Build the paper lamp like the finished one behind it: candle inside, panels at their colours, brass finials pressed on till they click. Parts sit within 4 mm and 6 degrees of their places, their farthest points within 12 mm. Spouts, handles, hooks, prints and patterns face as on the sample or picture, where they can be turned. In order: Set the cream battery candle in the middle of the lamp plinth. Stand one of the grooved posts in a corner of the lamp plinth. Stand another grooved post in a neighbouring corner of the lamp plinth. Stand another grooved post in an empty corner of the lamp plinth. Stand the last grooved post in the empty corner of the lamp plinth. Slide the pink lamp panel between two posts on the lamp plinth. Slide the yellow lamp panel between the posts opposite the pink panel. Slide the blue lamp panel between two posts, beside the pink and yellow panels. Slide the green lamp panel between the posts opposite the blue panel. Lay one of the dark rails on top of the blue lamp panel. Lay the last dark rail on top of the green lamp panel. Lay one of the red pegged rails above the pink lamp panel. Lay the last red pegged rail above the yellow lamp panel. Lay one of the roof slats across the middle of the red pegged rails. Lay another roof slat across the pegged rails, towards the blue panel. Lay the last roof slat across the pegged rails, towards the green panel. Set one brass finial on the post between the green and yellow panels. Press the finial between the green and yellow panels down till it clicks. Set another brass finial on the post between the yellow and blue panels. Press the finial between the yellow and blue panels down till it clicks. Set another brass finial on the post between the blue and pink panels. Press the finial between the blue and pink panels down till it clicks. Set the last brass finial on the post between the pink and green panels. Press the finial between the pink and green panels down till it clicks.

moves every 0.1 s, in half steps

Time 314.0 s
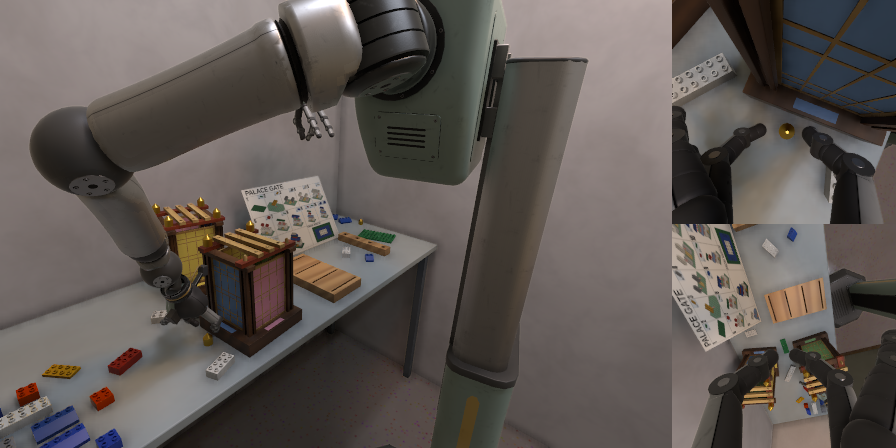C522 R478533528501600500563499423011t500484645i523602629m500514647r477601631e550446537 L426642430514589543595500470041t500530645i523398629m500472647r477398630e432522348

hold
hold
R502498498 L504508498
L506518496
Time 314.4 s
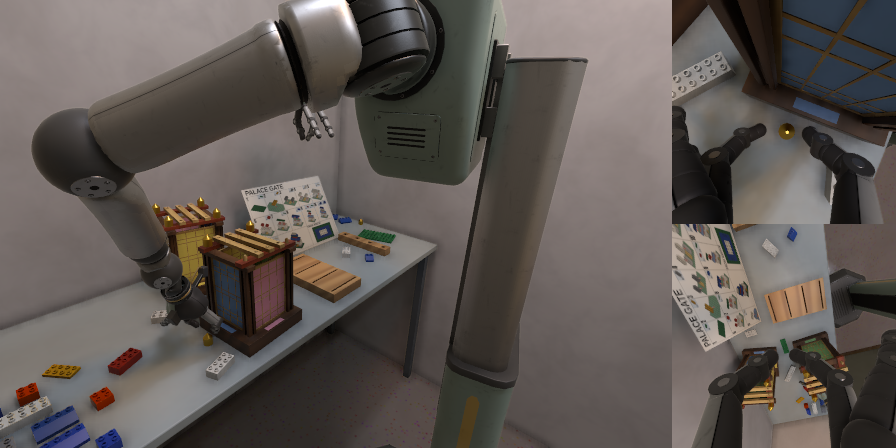C522 R478533528501600500563499423011t500484645i523602629m500514647r477601631e549446537 L426643429514589543595500469041t500530645i523398629m500472647r477398630e432523348

L506528494
L504532496t500498500m500502500
L504530496m500504499
L502522498t500490498i500502502m500515496r500501501
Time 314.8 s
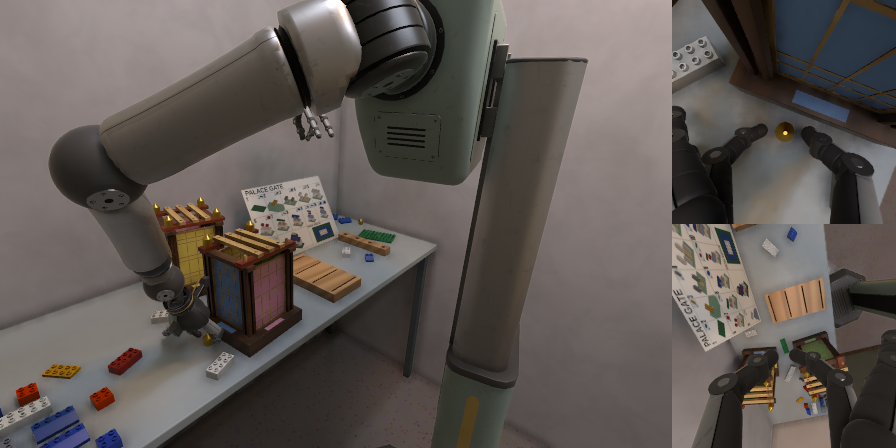C522 R478533528501600500563499423011t500484645i523602629m500514647r477601631e549446537 L427650429514589543595500469036t500529645i523398629m500474646r477398630e434527350

L502512498t500499500i500500501m500501500r500499499
Lt500499500
Lt500502501
Lt500499500m500501500
Lt500496500m500505500
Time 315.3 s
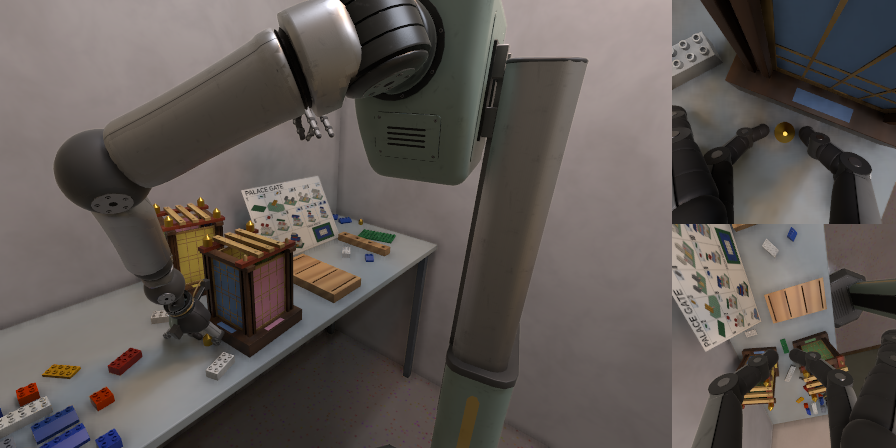C522 R478533528501600500563499423011t500484645i523602629m500514647r477601631e549446537 L427651429514589543595500469033t500527645i523398629m500475646r477399631e435528351

Lt500495500
Lt500495500m500504500
Lt500495500m500505500
Lt500495500
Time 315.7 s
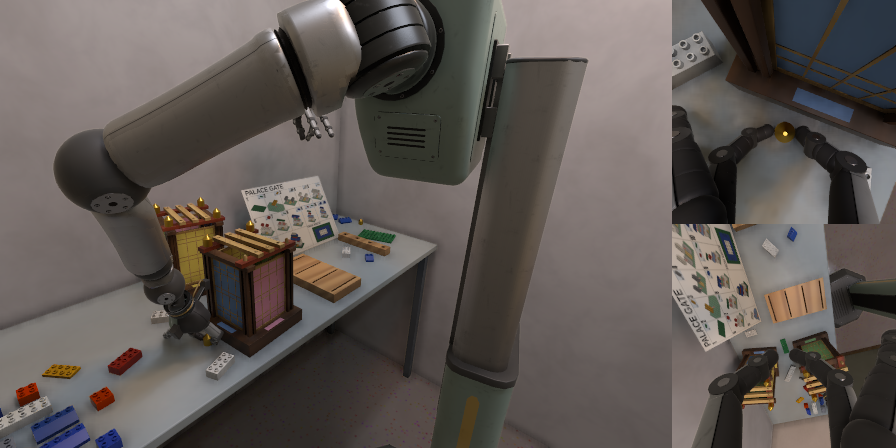C522 R478533528501600500563499423011t500484645i523602629m500514647r477601631e549446537 L427651429514589543595500470022t500521645i523398629m500481646r477399631e435528351

Lt500495500m500505500
Lt500495498m500509497r500499499
Lt500484493i500504503m500527487r500502501
Lt500473486i500506505m500540475r500505504
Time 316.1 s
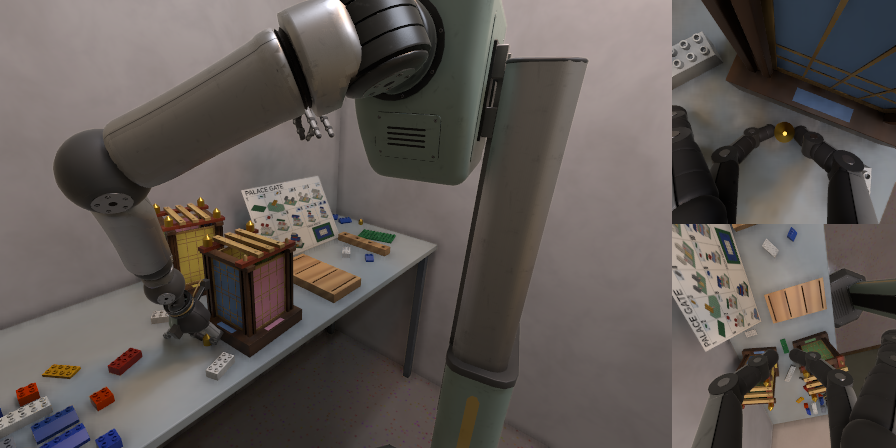C522 R478533528501600500563499423011t500484645i523602629m500514647r477601631e549446537 L427651429514589543595500470017t500519645i523399630m500484646r477400632e435528351

L502498500t500470484i500506505m500542472r500506505
L502490500i500506505m500542472r500505504
L502480500i500506505r500504503
L500470498i500507505e490478494
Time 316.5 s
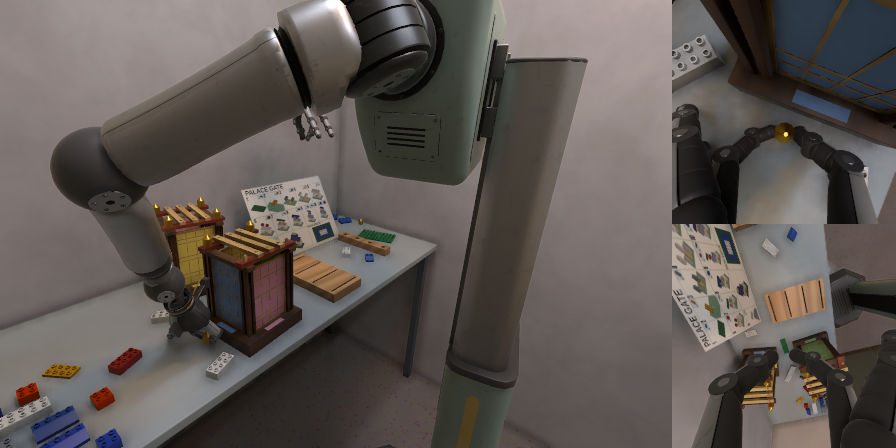C522 R478533528501600500563499423011t500484645i523602629m500514647r477601631e549446537 L427649429514589543595500470015t500518644i523406636m500484645r477408638e434527350

L500464498i500507504r500503502
L500466500
L504474498i500505503
Li500507504r500501501
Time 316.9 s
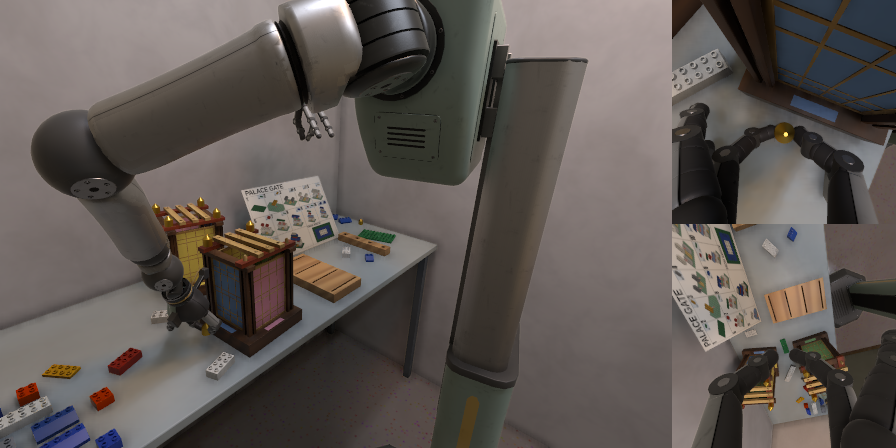C522 R478533528501600500563499423011t500484645i523602629m500514647r477601631e549446537 L427643429514589543595500469015t500518644i523413641m500484645r477411640e432523347

L500494498
hold
hold
L502484500
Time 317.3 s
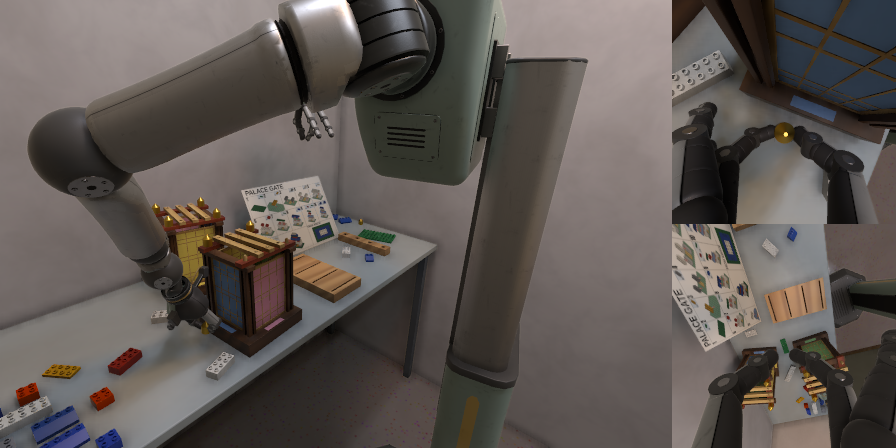C522 R478533528501600500563499423011t500484645i523602629m500514647r477601631e549446537 L427642429514589543595500470015t500518644i523419644m500484645r477413641e432522347

L502466500
L502442498
L502422498e488454476
L502412498e488448476
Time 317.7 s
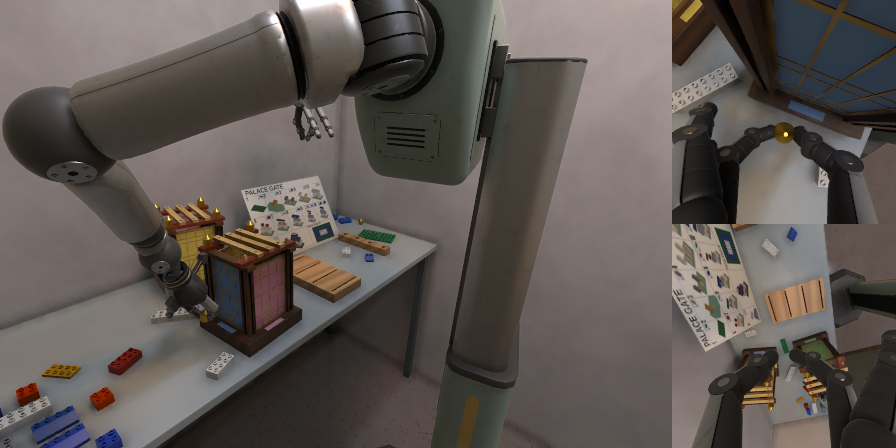C522 R478533528501600500563499423011t500484645i523602629m500514647r477601631e549446537 L427631429514589543595500470015t500518644i523419644m500484645r477413641e431516342

L502406500e490446474
L502404500e494448472
L502400500e496450474
L504400500500508498500e496446482
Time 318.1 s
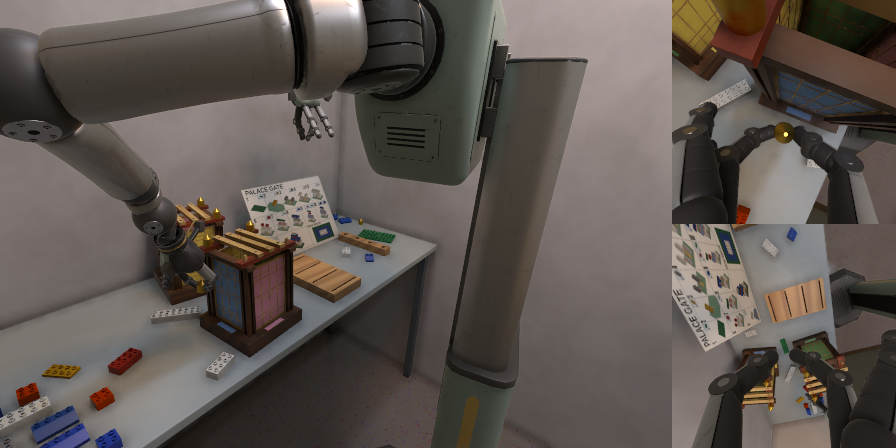C522 R478533528501600500563499423011t500484645i523602629m500514647r477601631e549446537 L427610429514589543595500470015t500518644i523419644m500484645r477413641e429504335

L504400500502516498500e496448488
L508400500502526500500e498446490
L514406500502532500500e494450500
L520420500502532498500e496458504
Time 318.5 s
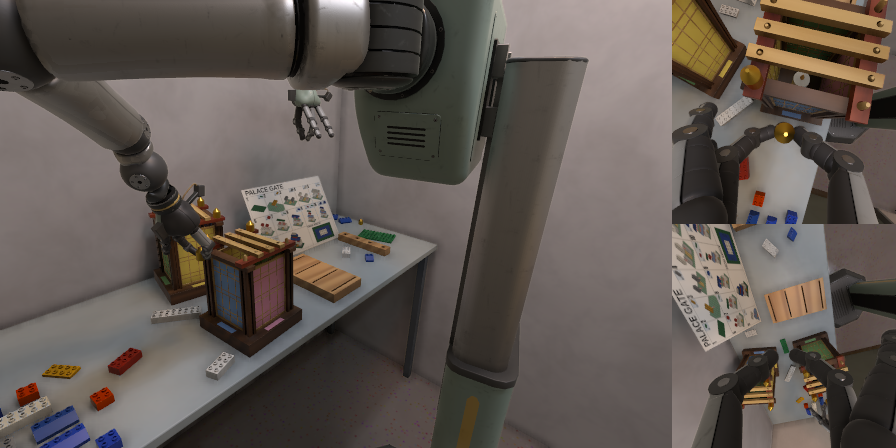C522 R478533528501600500563499423011t500484645i523602629m500514647r477601631e549446537 L428589429521589542589501454015t500518644i523419644m500484645r477413641e429492332

L526438498502528498500e498470504
L532454500502524500500e498476506
L538472498502520500500e496484504
L548488498502520498500e498494508
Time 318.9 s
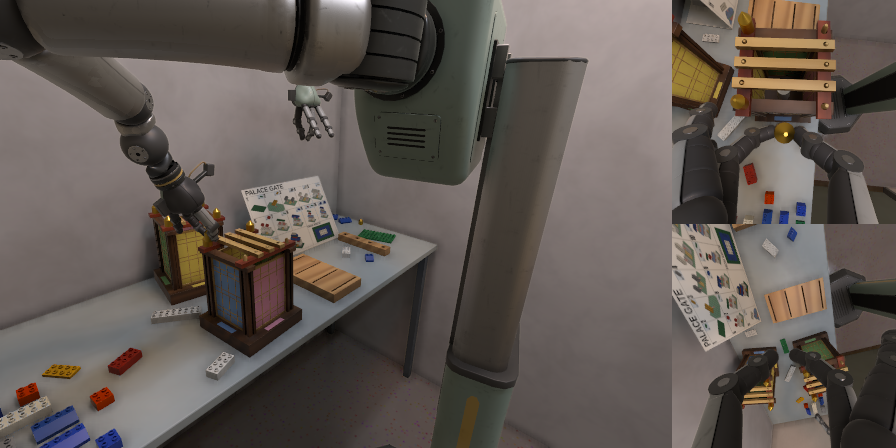C522 R478533528501600500563499423011t500484645i523602629m500514647r477601631e549446537 L435579428529588538578501438015t500518644i523419644m500484645r477413641e429487332

L554500498502520498500
L560510498502522500500
L560518498502522500500
L546522500502516498500
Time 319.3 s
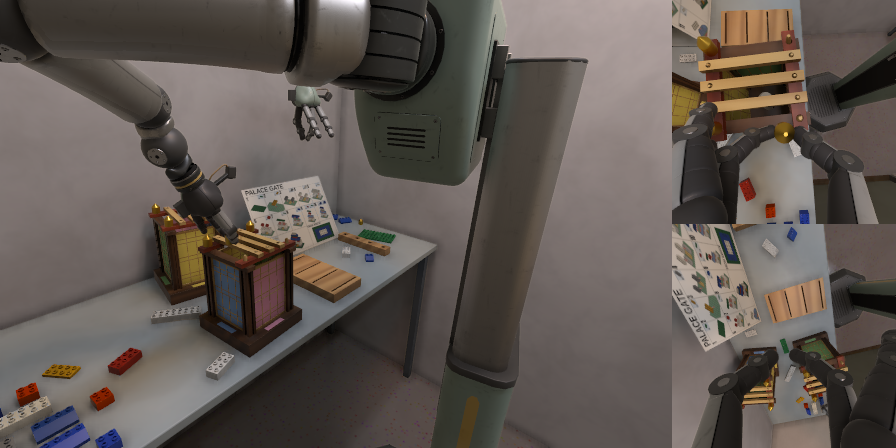C522 R478533528501600500563499423011t500484645i523602629m500514647r477601631e549446537 L447581428535587534568502426015t500518644i523419644m500484645r477413641e428488334

L530520500500510498500
L514510498
hold
hold
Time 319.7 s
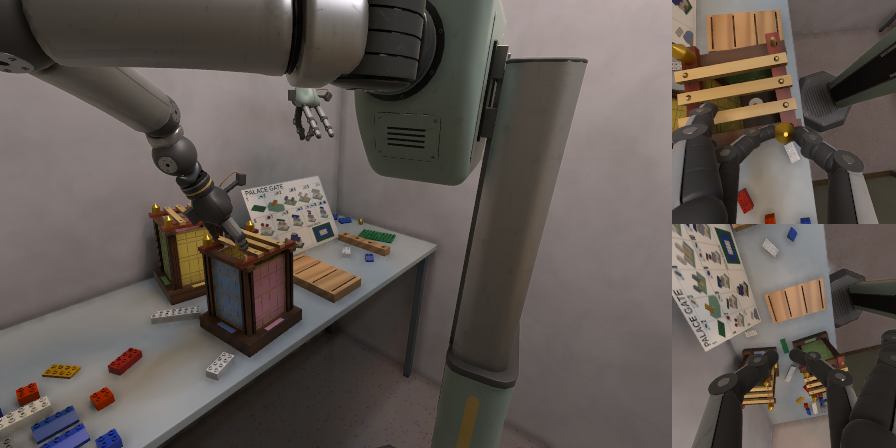C522 R478533528501600500563499423011t500484645i523602629m500514647r477601631e549446537 L451584428537587533564501423015t500518644i523419644m500484645r477413641e428490335

L510504494
L518508490
L514506492
hold
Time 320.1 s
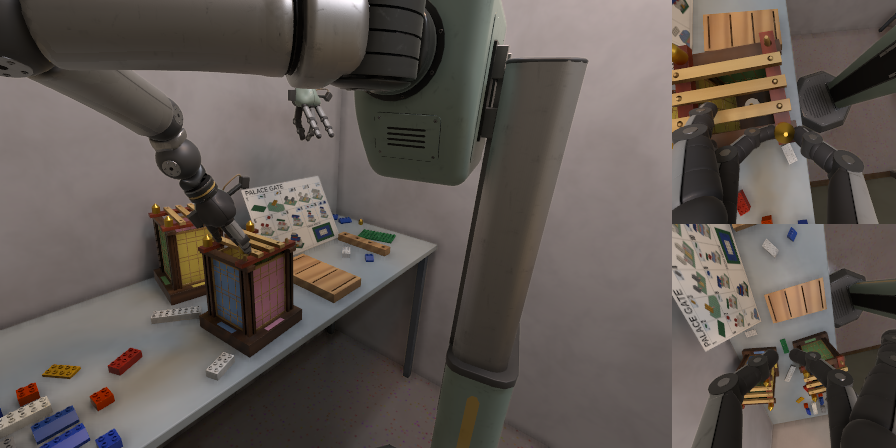C522 R478533528501600500563499423011t500484645i523602629m500514647r477601631e549446537 L453585427537587533564501424015t500518644i523419644m500484645r477413641e428491334

hold
L502504500498500498500
L504510500496502498500
L504516500
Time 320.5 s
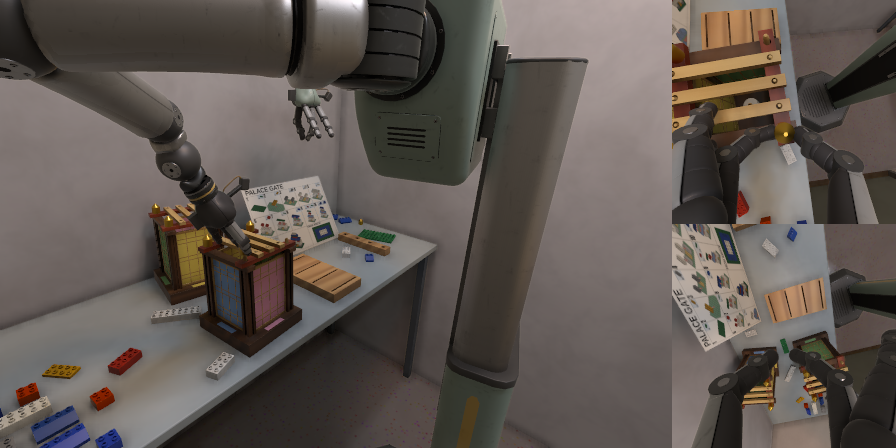C522 R478533528501600500563499423011t500484645i523602629m500514647r477601631e549446537 L453586427538587531564500423015t500518644i523419644m500484645r477413641e428491336

L502518500498500500500
L502518498e498506510
L502518498e498504510
L502512498
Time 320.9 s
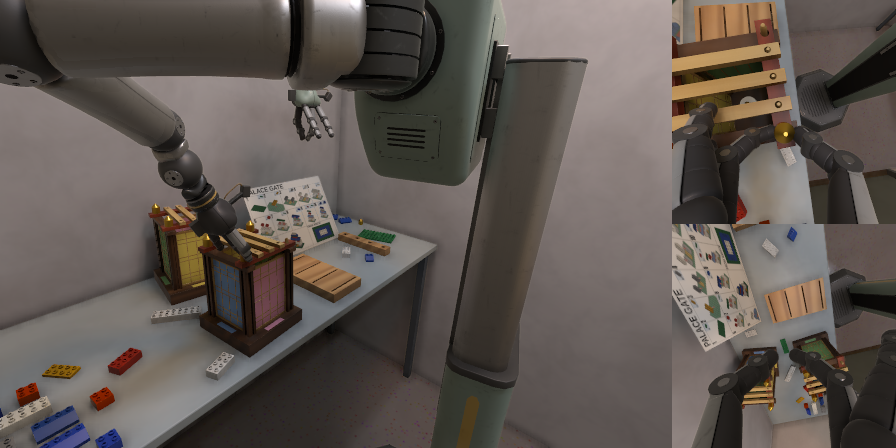C522 R478533528501600500563499423011t500484645i523602629m500514647r477601631e549446537 L453590427538587531564499423015t500518644i523419644m500484645r477413641e427493338

hold
hold
hold
Lt500478490i500501500m500534482
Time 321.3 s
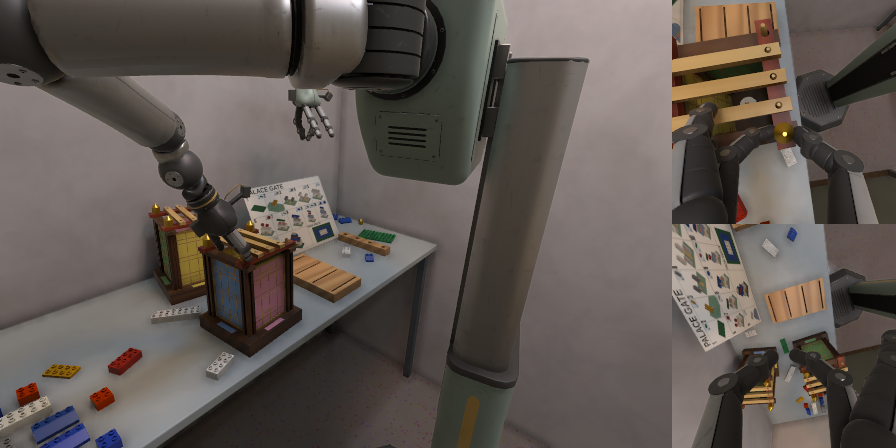C522 R478533528501600500563499423011t500484645i523602629m500514647r477601631e549446537 L453591427538587531564499423015t500517644i523419644m500484645r477413641e427493338

Lt500492497m500513495
Lt500501500i500499500m500501500r500499500
Li500499500m500501500
Lt500501500m500501500
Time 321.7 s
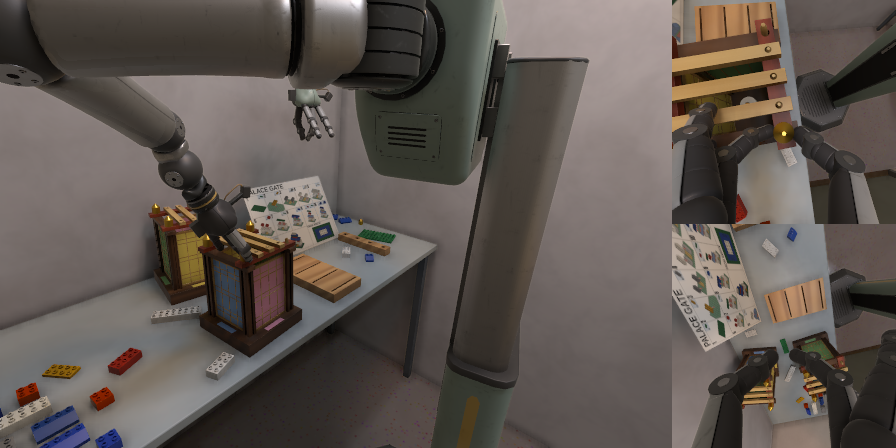C522 R478533528501600500563499423011t500484645i523602629m500514647r477601631e549446537 L453591427538587531564499423019t500519644i523419644m500482646r477413641e427493338

Lt500501500m500500499
Lt500503500m500498500r500501501
Lt500507500i500493496m500493500r500495497
Lt500507501i500488493m500492501r500490493
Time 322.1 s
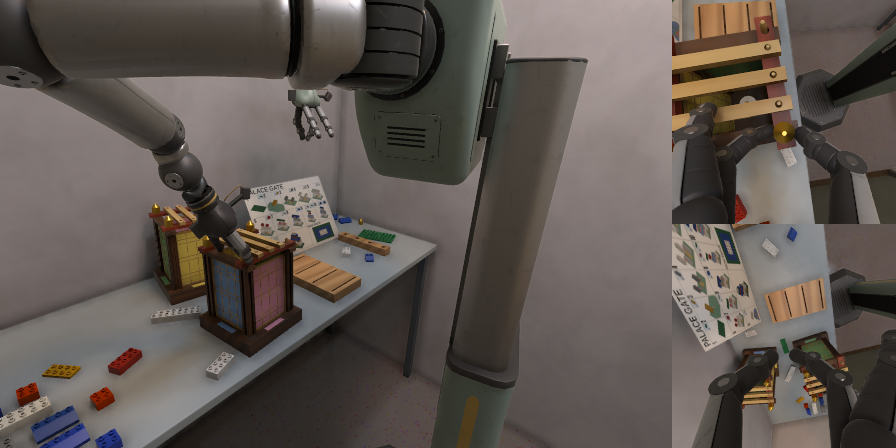C522 R478533528501600500563499423011t500484645i523602629m500514647r477601631e549446537 L453591427538587531564499423024t500522644i523418644m500480646r477412640e427493338

Lt500505501i500484489m500494501r500490492
Li500486490r500492493
L502496500496500506500r500493494
L502496500490500514500i500494495
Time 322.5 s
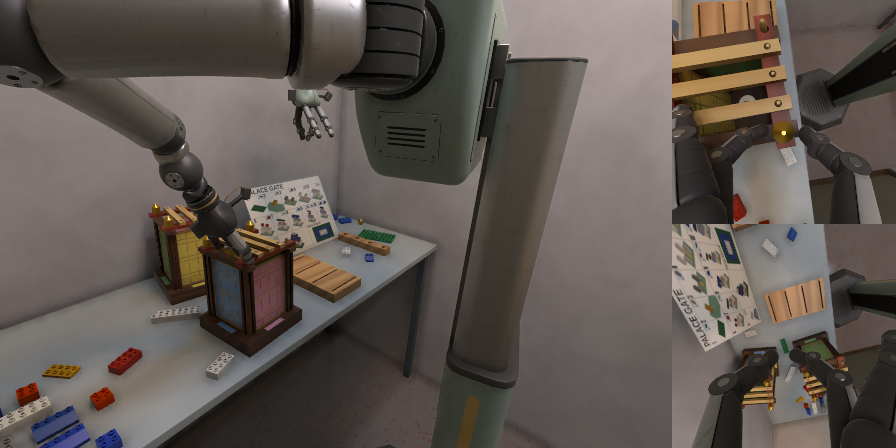C522 R478533528501600500563499423011t500484645i523602629m500514647r477601631e549446537 L453591427537588530564499423034t500526645i523401632m500474647r477404635e427493338

L506494502484500520500
L506492502480500522500
L506490504478500524500i500498498r500496496
L506492504478500526500
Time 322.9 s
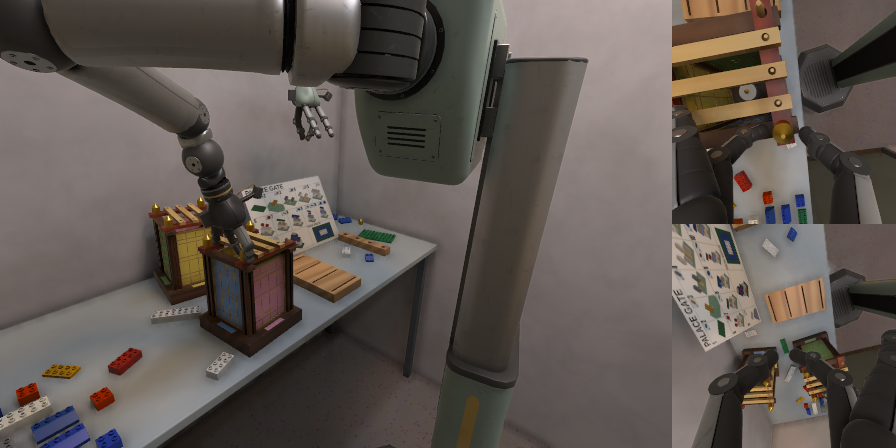C522 R478533528501600500563499423011t500484645i523602629m500514647r477601631e549446537 L453590427522596517564499423034t500526645i523399631m500474647r477400632e425488349

L506492502480500526500
L506492500480500524500e501474582
L504494500482500520500i500497497e503476574
L504496500486500518500
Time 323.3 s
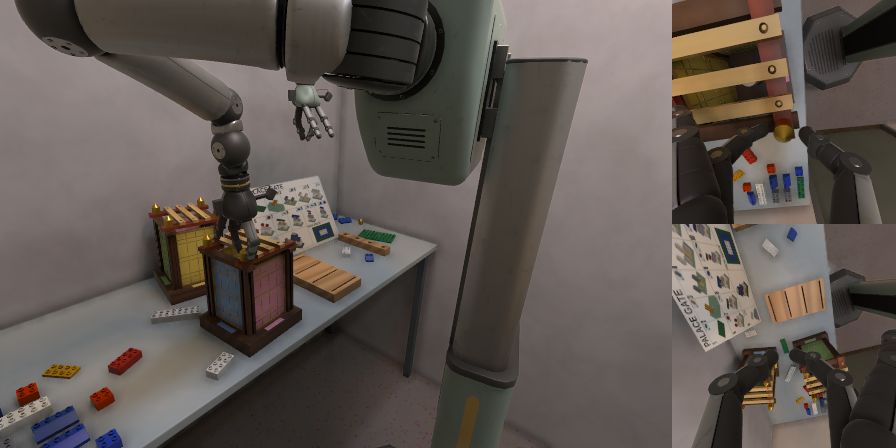C522 R478533528501600500563499423011t500484645i523602629m500514647r477601631e549446537 L454589428505600503564499424034t500526645i523399631m500474647r477401632e425483365

hold
L502498498
hold
hold
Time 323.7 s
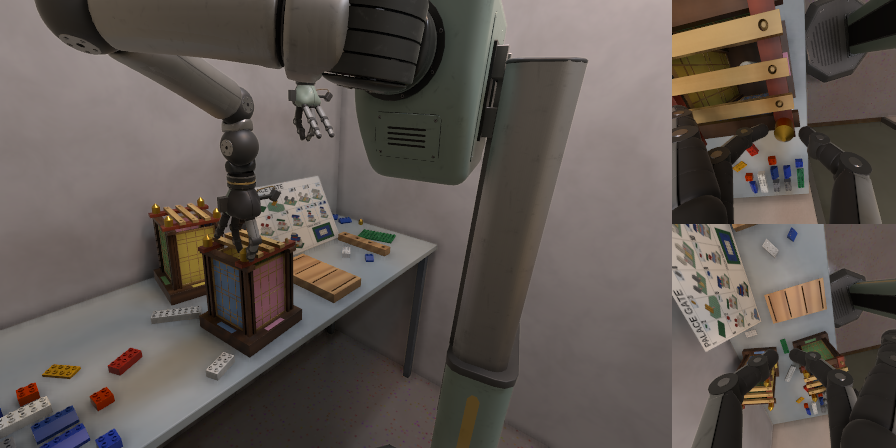C522 R478533528501600500563499423011t500484645i523602629m500514647r477601631e549446537 L454589428500600500565500424034t500526645i523399631m500474647r477401632e425482369

hold
hold
hold
L502500496
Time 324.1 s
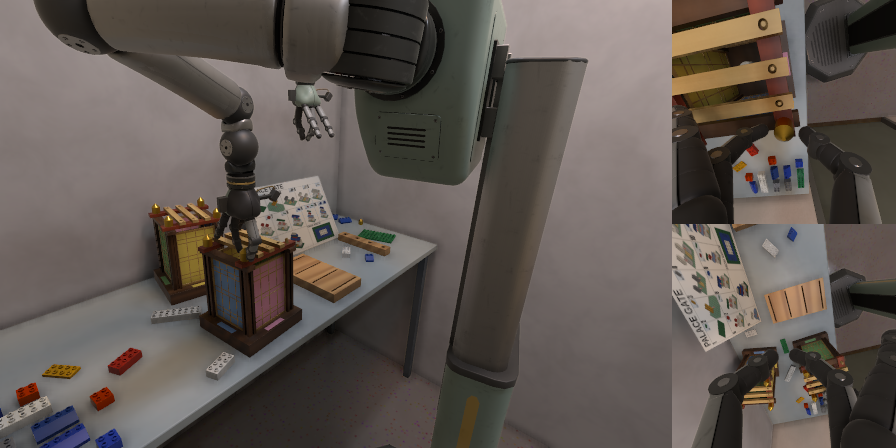C522 R478533528501600500563499423011t500484645i523602629m500514647r477601631e549446537 L454589428500600500565500424034t500526645i523399631m500474647r477401632e425482369

hold
hold
hold
Lt500499500i500498498m500503499r500497497
Lt500494499i500499499m500510498r500498498
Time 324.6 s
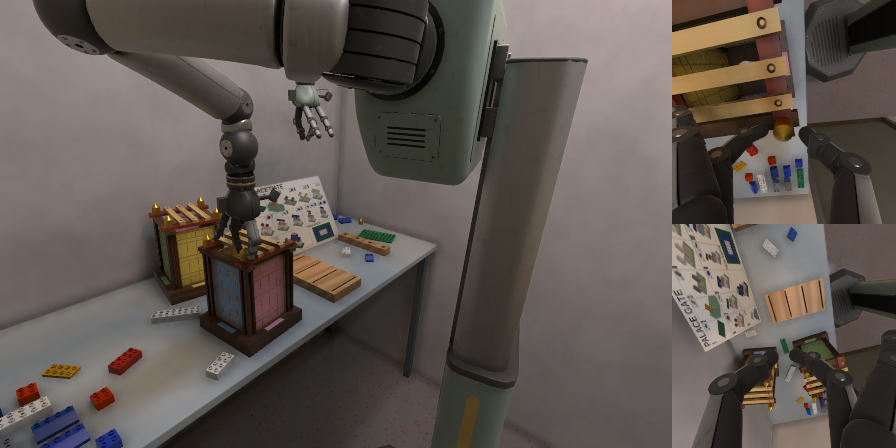C522 R478533528501600500563499423011t500484645i523602629m500514647r477601631e549446537 L454589427500600500565500424034t500526645i523400631m500475647r477401632e425482369

L502492498t500499500i500498498m500503500r500497497
L502482498t500494499i500499499m500509498r500498498
L500474498t500500501i500497497m500499501r500496496
L498474500t500497501m500502501r500495496
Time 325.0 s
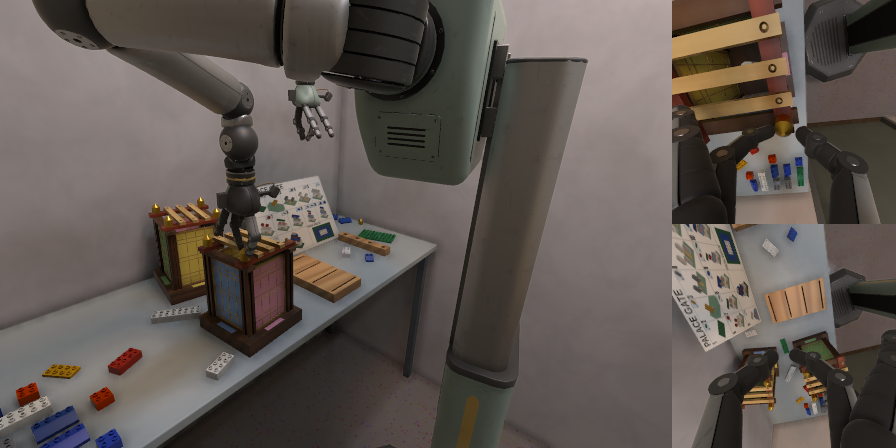C522 R478533528501600500563499423011t500484645i523602629m500514647r477601631e549446537 L454586428500600500565500424022t500522644i523401632m500482645r477403634e425481368

L498480502t500496500m500502501
Lt500495500m500504500
Lt500495500m500505500
Lt500495500m500504500
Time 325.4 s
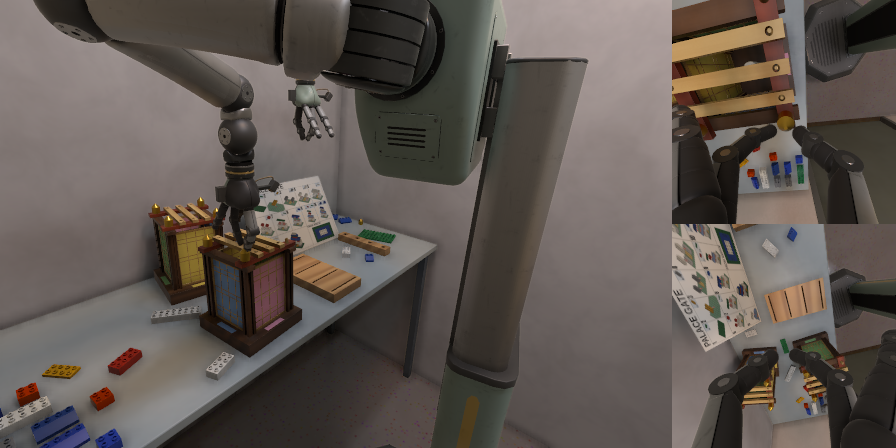C522 R478533528501600500563499423011t500484645i523602629m500514647r477601631e549446537 L453584428500600500565500424016t500518645i523401632m500485646r477399630e426479368

Lt500495500m500504500
Lt500495500m500505500
Lt500495500m500505500
Lt500495500m500505500
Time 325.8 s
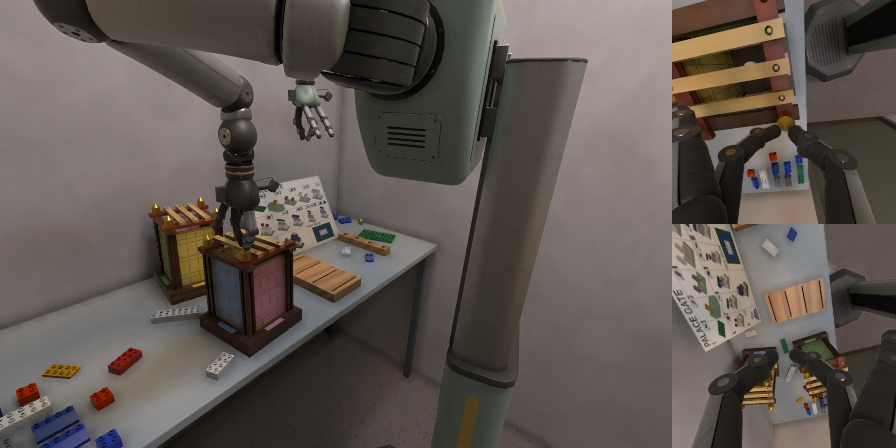C522 R478533528501600500563499423011t500484645i523602629m500514647r477601631e549446537 L453584428500600500565500424005t500513645i523401632m500490647r477399630e426479368

Lt500495500m500505500
Lt500495500m500505500
L502504498m500502500
L502512498t500491496i500498498m500514493r500501500
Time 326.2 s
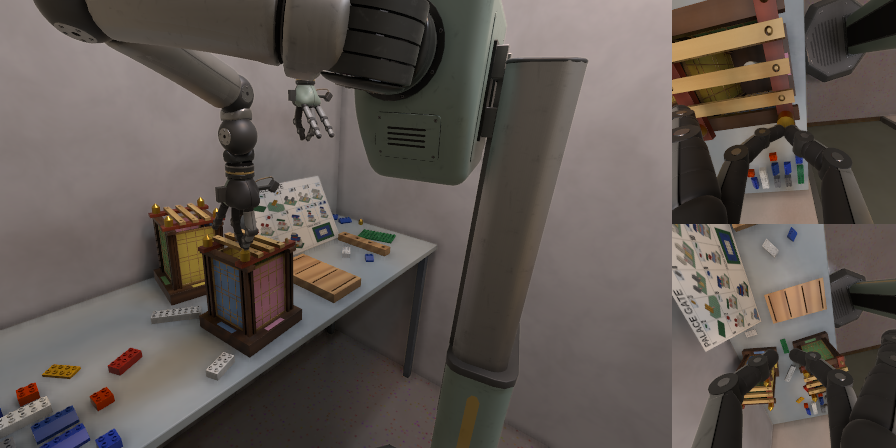C522 R478533528501600500563499423011t500484645i523602629m500514647r477601631e549446537 L453584428500600500565500424000t500509645i523401632m500494647r477399630e425479368

L502518496t500487494i500503503m500520490r500505504
L502524494t500493497m500513494r500505504
L500530492t500496498i500501501m500509496r500501501
L500532492i500499499r500497498
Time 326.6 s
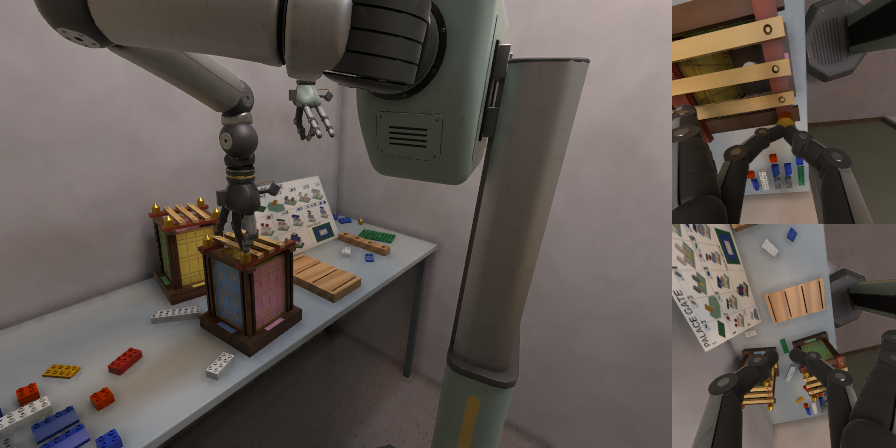C522 R478533528501600500563499423011t500484645i523602629m500514647r477601631e549446537 L454586428500600501564501423000t500508644i523404635m500494646r477406637e425481368

L500534492i500498498
Lr500497497
hold
hold
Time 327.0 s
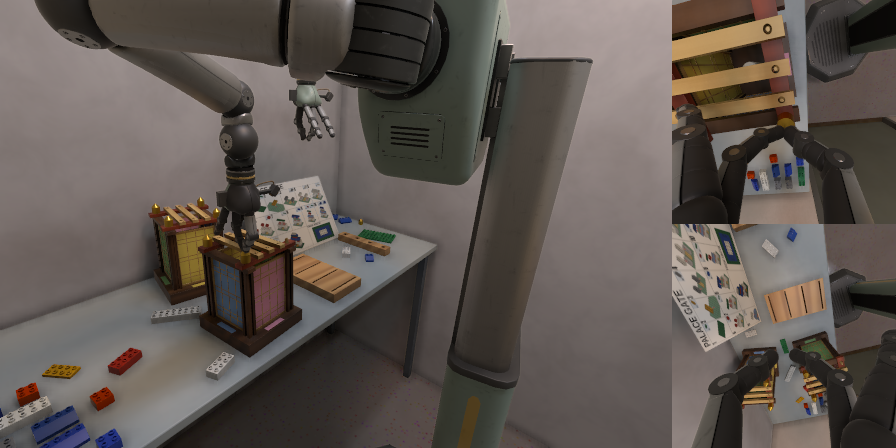C522 R479533528501600500563499423011t500484645i523602629m500514647r477601631e549446537 L454586428500600501564501424000t500508643i523405636m500494645r477405636e425481368

hold
L500518494e502506510
L500506496m500509498r500496497
L502494496t500498500m500505499
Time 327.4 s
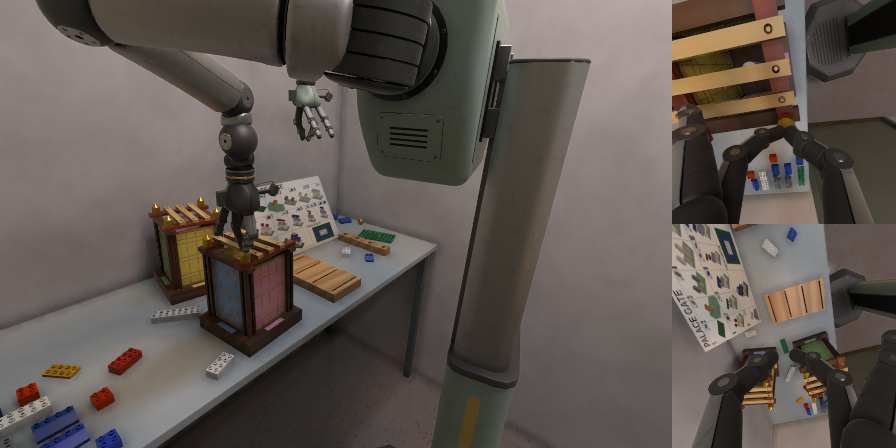C522 R478533528501600500563499423011t500484645i523602629m500514647r477601631e549446537 L453586428500600500564500424000t500508644i523405636m500495646r477406636e425480369

L502482496t500503501m500497500
L502468498t500507501m500491501r500496496
L502458496t500507501r500496496
L498444490
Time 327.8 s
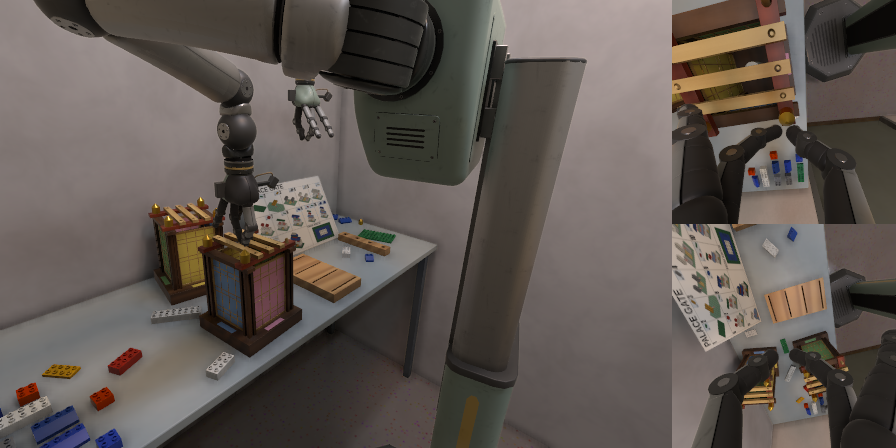C522 R478533528501600500563499423011t500484645i523602629m500514647r477601631e549446537 L453580428500600500564500424006t500513645i523405636m500489647r477403634e426477367

L488430486m500497500r500494495
L474422476e512432460
L464422464e518424448
L452424454e520438434
